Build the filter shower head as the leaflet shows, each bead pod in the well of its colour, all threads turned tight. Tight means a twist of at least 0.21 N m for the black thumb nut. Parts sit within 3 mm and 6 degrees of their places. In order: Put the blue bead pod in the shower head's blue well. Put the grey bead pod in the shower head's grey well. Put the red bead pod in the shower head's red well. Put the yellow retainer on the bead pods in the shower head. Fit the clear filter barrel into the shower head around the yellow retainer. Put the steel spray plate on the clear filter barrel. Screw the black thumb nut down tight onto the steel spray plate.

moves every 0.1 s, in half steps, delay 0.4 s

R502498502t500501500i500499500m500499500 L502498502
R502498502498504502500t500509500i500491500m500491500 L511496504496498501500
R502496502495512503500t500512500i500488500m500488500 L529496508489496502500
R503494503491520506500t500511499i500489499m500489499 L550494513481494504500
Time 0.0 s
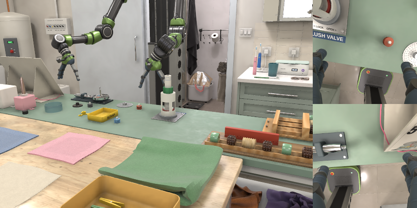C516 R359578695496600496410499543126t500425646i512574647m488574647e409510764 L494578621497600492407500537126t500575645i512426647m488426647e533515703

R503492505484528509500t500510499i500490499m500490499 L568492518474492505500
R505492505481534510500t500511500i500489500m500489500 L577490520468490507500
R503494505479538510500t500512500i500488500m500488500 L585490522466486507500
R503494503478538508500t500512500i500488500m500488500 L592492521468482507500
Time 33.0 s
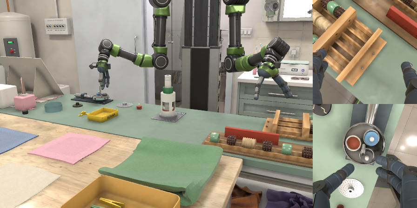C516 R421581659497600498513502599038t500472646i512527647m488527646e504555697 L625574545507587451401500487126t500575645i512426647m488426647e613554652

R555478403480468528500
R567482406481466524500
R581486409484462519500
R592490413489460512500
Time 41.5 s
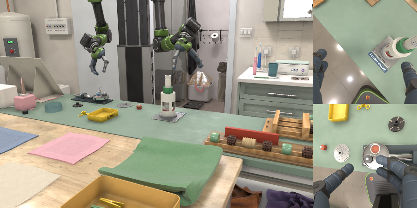C516 R415564669511587452410529531039t500471646i512528647m488527646e404519787 L539550611515587452404500471126t500575645i512426647m488426647e510530714

R559520455507494504500
R576524440509490504500
R588528431510486502500
R593528428508482502500
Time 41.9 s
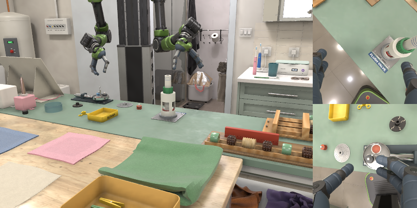C516 R418565667511588453409528531039t500471646i512528647m488527646e401520785 L540550611515587452404500471126t500575645i512426647m488426647e510530714

R593532428504480499500
R591532429501480496500
R591532429501484496500
R591530429504486499500
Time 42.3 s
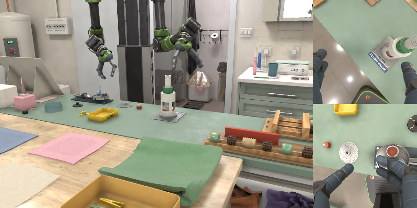C516 R432570655512590459407524526039t500471646i512528647m488527646e393527768 L539550611515587452404500471126t500575645i512426647m488426647e510530714

R591530427513490505500
R591530427522492511500
R587530428532496515500
R582530431535496518500
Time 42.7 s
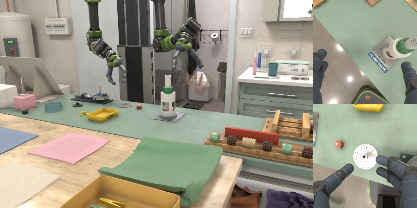C516 R448577642517591462405525516039t500471646i512528647m488527646e396530749 L540550611515587452404500471126t500575645i512426647m488426647e510530714

R575532436537498518500
R570538441535498518500
R554544456530498514500
R537548471522498511500
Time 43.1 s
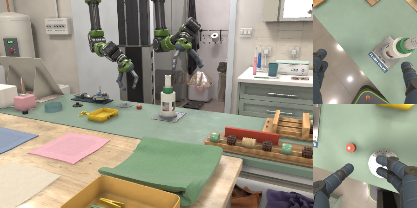C516 R464583630511597478402514516039t500471646i512528647m488527646e406529724 L540550610515587452404500471126t500575645i512426647m488426647e510530714

R517536487
hold
R499504504500500500500
R497498503500500500500
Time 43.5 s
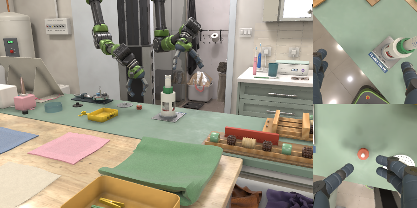C516 R475591621501600498401501516039t500471646i512528647m488527646e418519701 L540550610515587452404500471126t500575645i512426647m488426647e510530714

hold
R500498502
R500502502
R497520503
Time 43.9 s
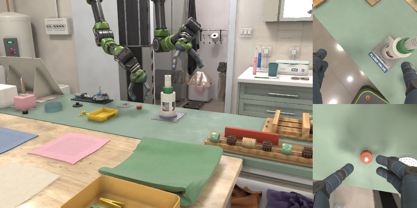C516 R475593620500600500401500516039t500471646i512528647m488527646e420518699 L540550611515587452404500471126t500575645i512426647m488426647e510530714

R497536503
R495546505
R497544503
R497536503
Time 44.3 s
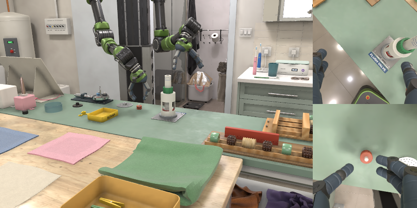C516 R476594620500600500401500516039t500471646i512528647m488527646e420517698 L540550610515587452404500471126t500575645i512426647m488426647e510530714

R500526502
R498516502
hold
hold
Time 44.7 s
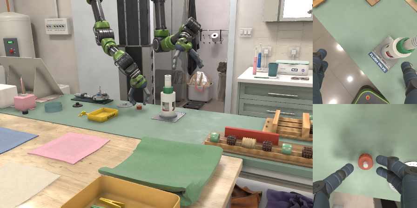C516 R475602621500600500401500516039t500471646i512528647m488527646e421516696 L540550610515587452404500471126t500575645i512426647m488426647e510530714

Rt500504500i500495500m500496500
Rt500510500m500490500
R499498504t500505500i500495500
Rt500505500i500495500m500495500
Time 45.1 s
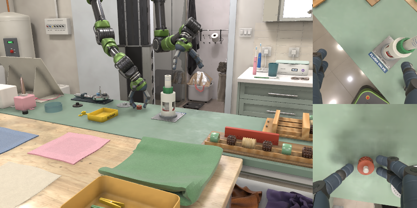C516 R475604620500600500401500516039t500471646i512528647m488527646e422515695 L540550610515587452404500471126t500575645i512426647m488426647e510530714

Rt500501500i500495500m500501500
Rt500502499i500499499m500499499
Rt500505498i500498499m500495499
Rt500506498i500498499m500494499
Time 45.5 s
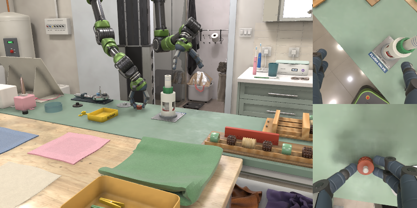C516 R475604621500600500401500516026t500478646i512522647m488520647e422515695 L540550610515587452404500471126t500575645i512426647m488426647e510530714

Ri500497499
Ri500496499m500494498
Rt500505499
hold
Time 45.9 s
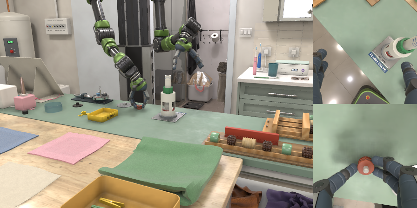C516 R475604621500600500401500516023t500480645i512520646m488520647e422515695 L540550610515587452404500471126t500575645i512426647m488426647e510530714

Rt500506498m500494498
hold
R498494502t500507498i500496499m500493498
R500476502
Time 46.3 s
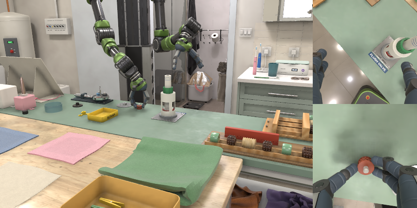C516 R475604621500600500401500516022t500480645i512519646m488519646e422515695 L540550610515587452404500471126t500575645i512426647m488426647e510530714

R495452503498500498500
R479432514491502494500
R453422529484504490500
R429422546475504484500t500507498i500495499m500492498
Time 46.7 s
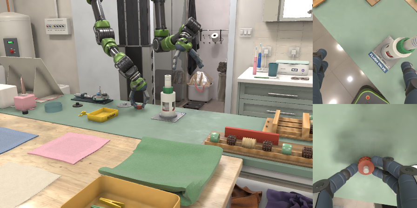C516 R475603620500600500401500516022t500480645i512519646m488519646e421515695 L540550610515587452404500471126t500575645i512426647m488426647e510530714

R408426556467506481500
R397436562461508482500
R390444565463510484500
R388452564471512490500
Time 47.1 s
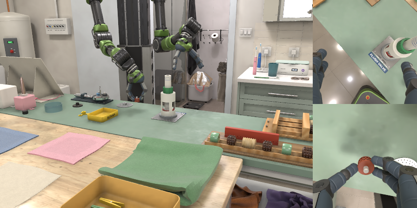C516 R469591624505599491402507517022t500480645i512519646m488519646e413524710 L540550610515587452404500471126t500575645i512426647m488426647e510530714

R386458564487512495500
R388462564505512505500
R390468565522512511500
R389478562536512516500
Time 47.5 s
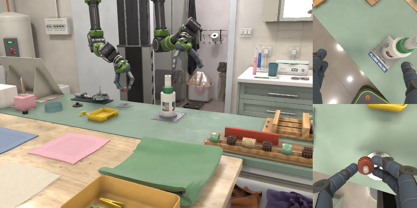C516 R451580634514594470404521520022t500480645i512519646m488519647e400530737 L539550611515587452404500471126t500575645i512426647m488426647e510530714

R389490560539512517500
R392506557538512514500
R401520553534510511500
R429540538525506507500
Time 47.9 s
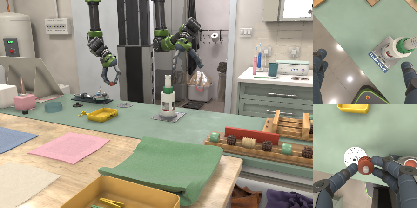C516 R432574645509597477405515528022t500480645i512519646m488519647e397530748 L540550611515587452404500471126t500575645i512426647m488426647e510530714

R458558524516504503500
R481574510
R493580505
R498570502
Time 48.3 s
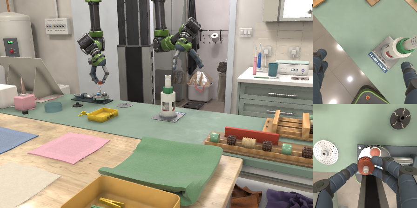C516 R414577654501600497406502535022t500480645i512519646m488519647e398530748 L540550610515587452404500471126t500575645i512426647m488426647e510530714

R500552502
R500528502
hold
hold
